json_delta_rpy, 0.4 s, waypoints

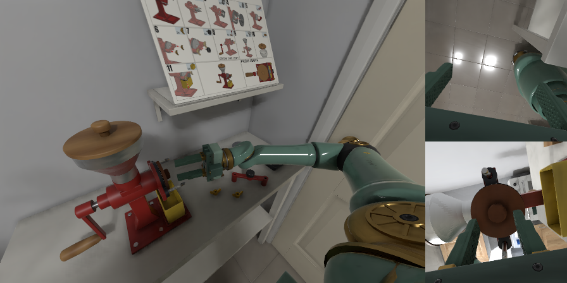R 460 -137 160, 26 97 0, 0 0 -100, 46. L 330 464 182, 0 0 -100, 0 -100 0, 110. Base. Head -34 34. Camera 170 -50 456, 68 -47 -56, -57 -83 0

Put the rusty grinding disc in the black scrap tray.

{"right": {"position": {"x": 8.0, "y": 29.3, "z": -1.3}}, "left": {"position": {"x": 0.2, "y": 0.1, "z": -0.2}}, "base": {"forward": 0.0, "left": 0.1, "turn_left": 0.0}}
